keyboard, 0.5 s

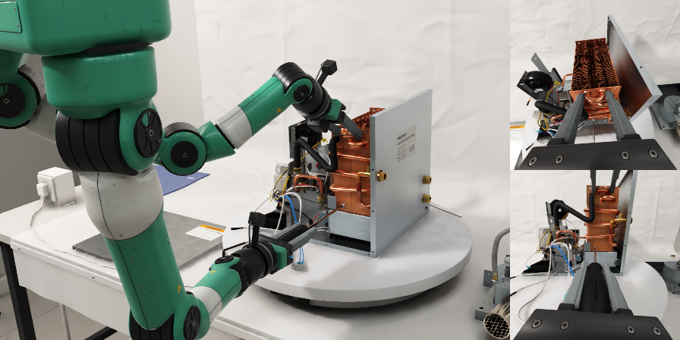R 71 511 1168, 62 0 78, 78 7 -62, 27. L 179 331 1273, 50 58 64, 79 0 -61, 42. Base. Camera 689, -2 30 95, 100 6 0

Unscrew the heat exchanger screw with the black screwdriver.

R> d1 r1 k37 l47 x27 L> x9
